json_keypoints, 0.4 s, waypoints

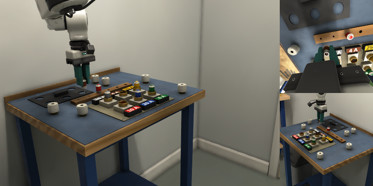R 750 -106 86, 0 0 -100, -53 -85 0, 20. Base. Camera 334 826 373, 20 -93 -32, -98 -20 -3
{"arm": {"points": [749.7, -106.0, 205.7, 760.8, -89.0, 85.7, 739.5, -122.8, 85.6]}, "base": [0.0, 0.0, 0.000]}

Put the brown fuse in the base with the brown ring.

{"arm": {"points": [651.3, -129.8, 210.0, 660.2, -116.0, 89.9, 642.0, -144.8, 90.1]}, "base": [0.1, 0.2, 0.000]}
